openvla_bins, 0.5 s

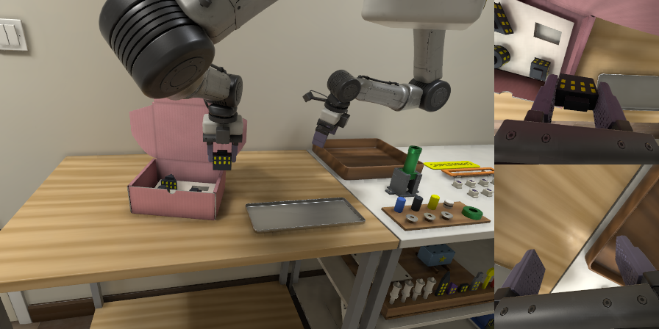R 252 -94 945, -14 76 63, 56 -47 69, 94. L -64 -25 755, -6 84 53, 100 1 10, 48. Base. Camera 1239, 5 -91 -41

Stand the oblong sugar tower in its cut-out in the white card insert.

128 128 128 128 128 128 255 82 127 142 128 152 139 116 128 128 128
